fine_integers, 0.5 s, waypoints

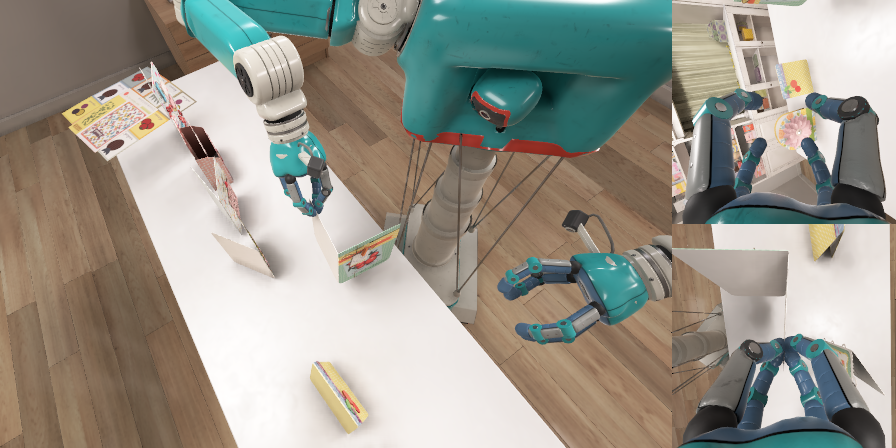R 401 -327 219, 36 25 -90, -3 -96 -28, 0, tips 0 -5 123, 7 0 123, 0 6 123, -6 0 123. L 520 -21 236, 32 -81 -49, -78 6 -62, 60, tips 0 37 123, 37 0 123, 0 -37 123, -36 0 123. Camera 678 -204 683, -47 -15 -87, -20 98 -6
40143,-32726,21915,-28173,1164,-5123,0,0,-503,12283,674,0,12280,0,624,12276,-623,0,12277,52001,-2102,23640,13956,-21351,14641,5979,0,3665,12290,3652,0,12280,0,-3655,12307,-3646,0,12321

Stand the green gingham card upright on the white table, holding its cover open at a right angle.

36731,-36131,15614,-28120,338,-4994,0,0,1493,10791,-1426,-200,10857,0,-1477,10863,1667,0,10606,52013,-2093,23634,13960,-21346,14644,6022,0,3673,12288,3655,0,12261,0,-3628,12320,-3636,0,12328
